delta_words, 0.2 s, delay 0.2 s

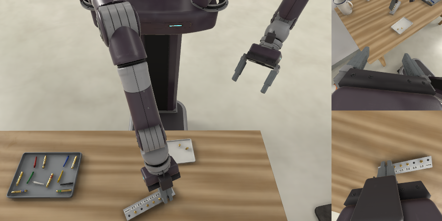R 11 684 184, 18 90 -39, -90 0 -43, 6. L 287 544 514, -43 65 -63, -72 17 67, 94. Camera 720, 1 81 59, 100 -1 0

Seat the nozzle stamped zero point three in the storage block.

R down 7 away 1 close 6 L right 0 tipaway 0
